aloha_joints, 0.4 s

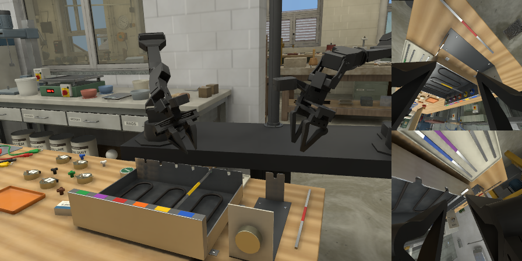R joints 26 3 121 47 30 -56, 411 -212 932, 31 56 -77, -75 64 16, 31. L joints 37 32 59 13 71 -39, 488 92 990, 11 -35 -93, 96 28 1, 66. Camera 1230 69 1239, -91 -29 -28, -29 96 -5
[0.646, 0.551, 1.037, 0.230, 1.247, -0.681, 1.00, 0.462, 0.048, 2.120, 0.822, 0.521, -0.985, 0.47]

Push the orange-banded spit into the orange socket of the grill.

[0.646, 0.551, 1.037, 0.230, 1.247, -0.681, 1.00, 0.496, -0.045, 2.217, 0.752, 0.623, -1.174, 0.47]
